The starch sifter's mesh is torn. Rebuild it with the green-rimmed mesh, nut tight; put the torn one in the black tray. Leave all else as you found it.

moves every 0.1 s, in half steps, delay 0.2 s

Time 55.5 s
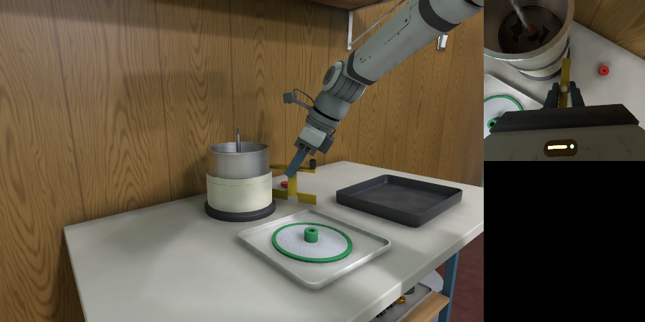C513 R530547417457586526537490592021e586464320

R500508500
R500500500
hold
hold
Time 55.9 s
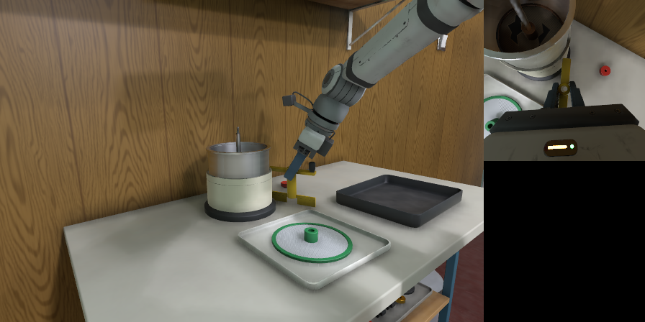C513 R530548417457586526537490592021e586464320

hold
hold
hold
R500500500500500500521
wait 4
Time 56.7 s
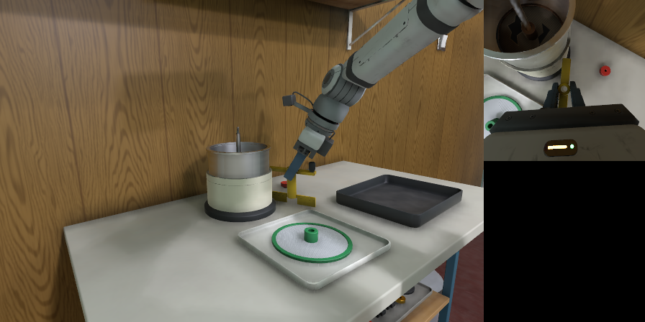C513 R530548417457586526537490592026e585465320

hold
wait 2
R500474500
R500448500
R496424498
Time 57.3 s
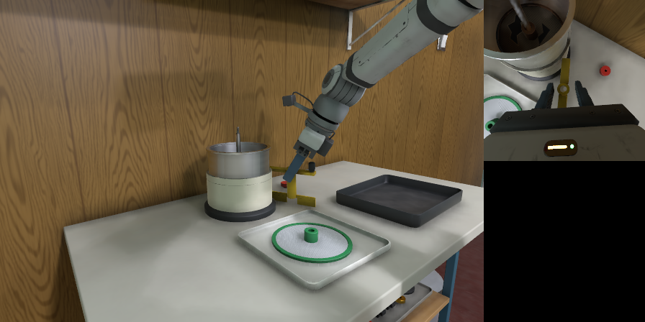C513 R530548417457586526537491592042e585465320

R490414496498500498500
R470408485498496496500
R451408474498494492500
R431420462498492490500
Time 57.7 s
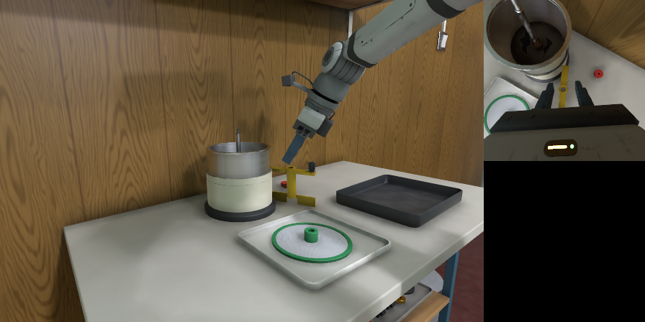C513 R529535416457587526537491592042e587464317

R417434455498492490500
R408456449496490488500
R404474445496488488500
R406504447496488488500
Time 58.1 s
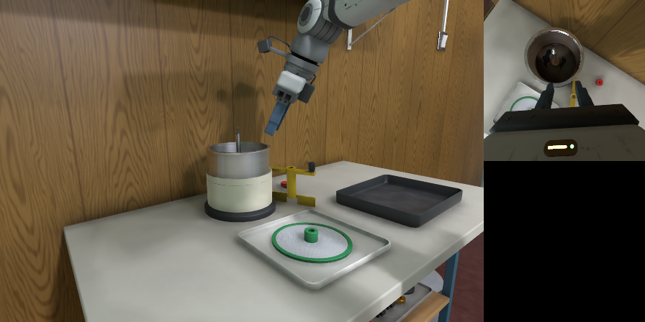C513 R517519409462589523532490594042e586464316

R416526451496490490500
R443544466496492494500
R471546481
R492532492500498500500
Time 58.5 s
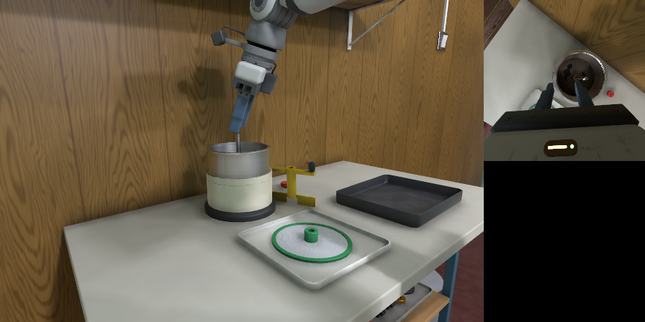C513 R499518399468593518524490596042e580465321

hold
hold
hold
hold
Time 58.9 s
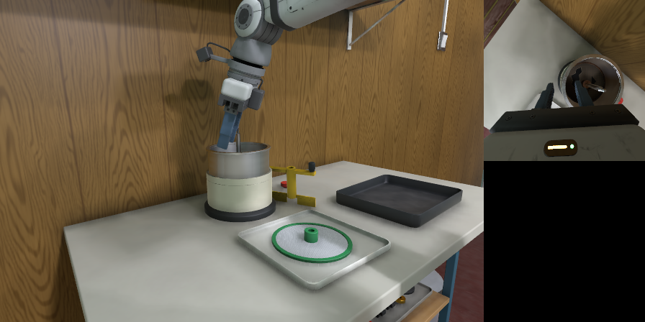C513 R494524396469594517522490597042e578465321

R500520502
R502538502
R502552502
R502546500
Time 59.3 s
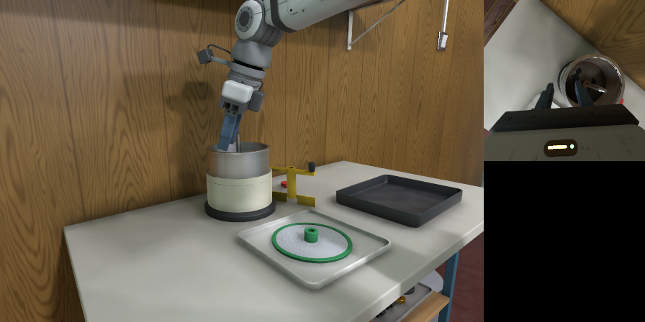C513 R495527397469594517522490597042e578465322

R500538500
R500526500
R500514500
hold
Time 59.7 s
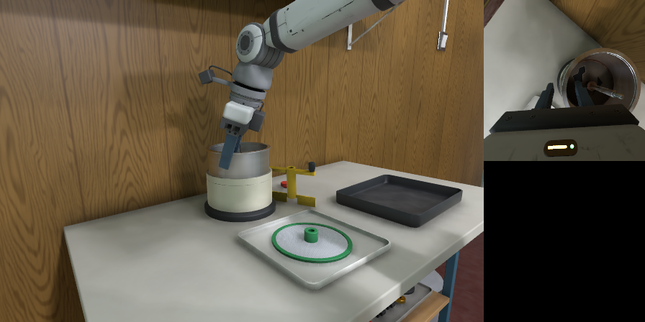C513 R495535397469594517522490597042e577465322

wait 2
R500498500500500500460
R500498500500500500460
R500498500500500500460
R500500500500500500460
hold
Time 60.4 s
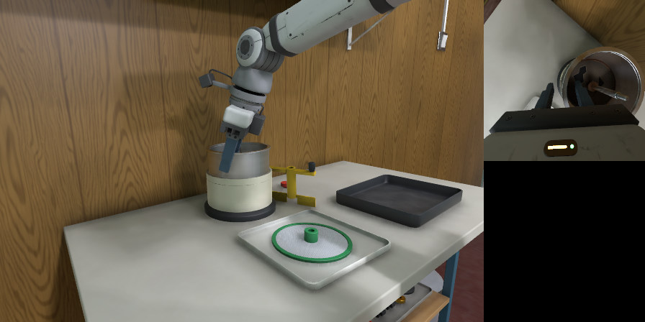C513 R495536397469594517522490597040e577465323

hold
hold
hold
hold
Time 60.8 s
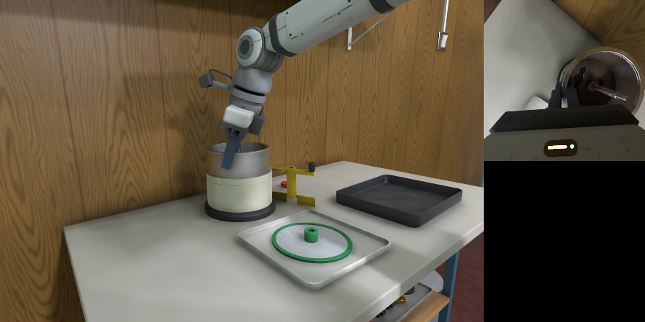C513 R495536397469594517522490597008e577465323

hold
R500474500
R500448500
R500426500
R498418500
R486406492500498500500
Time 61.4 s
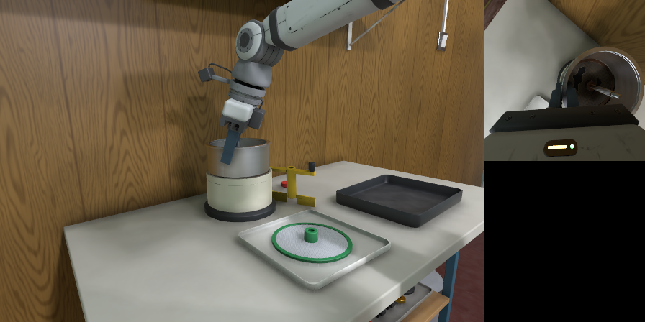C513 R495532397469594516522490597008e577465322

R473398481500496500500
R449408464502492500500
R430430448502488500500
R412468435500486500500
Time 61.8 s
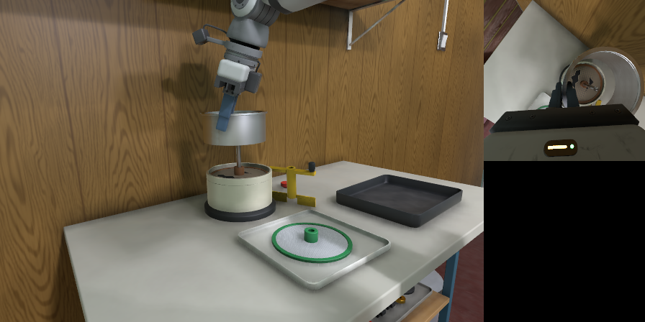C513 R492514395469594516521491597008e577465322

R408504431500486500500
R410540433500488500500
R420562437500488502500
R432582446500488502500
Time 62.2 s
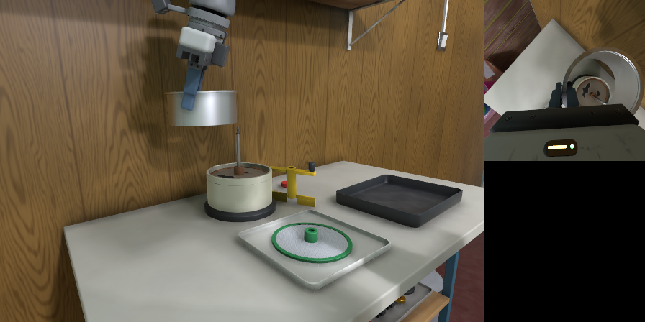C513 R476506383468594513513490599008e570467324

R443596456500490502500
R455604465502494500500
R467610471500496500500
R477616479500496500500
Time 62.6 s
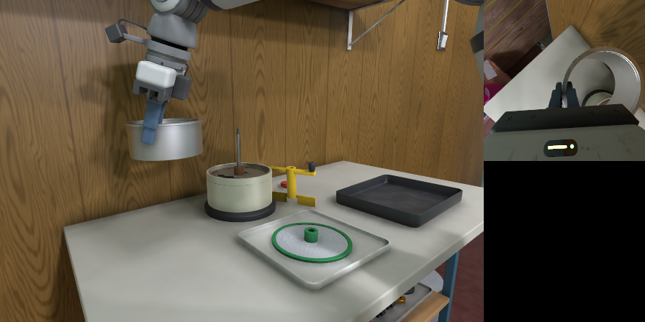C513 R462521373467594510505491599008e563468324

R484614487
R492600494
R498580496
R502554498
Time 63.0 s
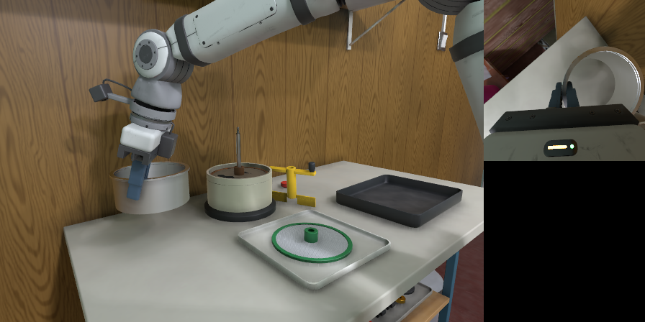C513 R456544368466594509502491600008e557470325

R502532498
R502512500502498500500
hold
hold
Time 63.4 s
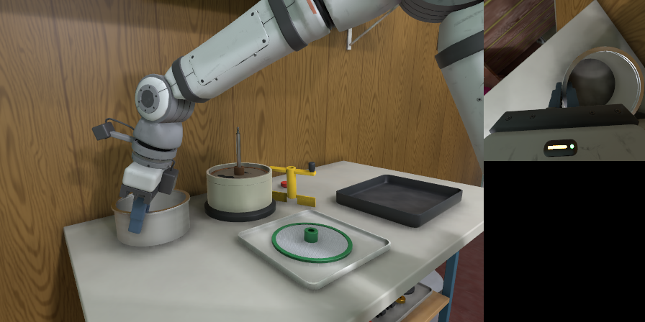C513 R455557368466594509502491600008e555471326

R500502500500500500534
hold
hold
hold
hold
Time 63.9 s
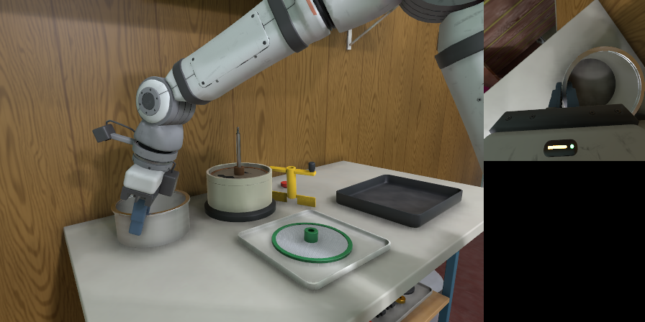C513 R455557368466594509501491600008e554472326

hold
hold
hold
hold
